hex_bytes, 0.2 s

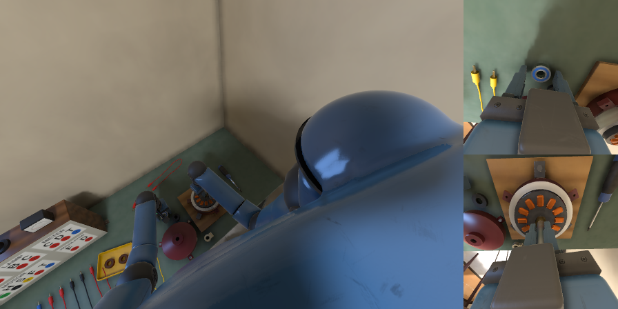R -136 825 334, 0 100 0, 65 0 76, 16. L -357 931 251, 0 100 0, 79 0 61, 56. Base. Camera 951, 0 83 56, 100 0 0

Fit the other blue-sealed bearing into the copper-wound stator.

8017FE879800800800E967FB7FD84380080080067C800800800
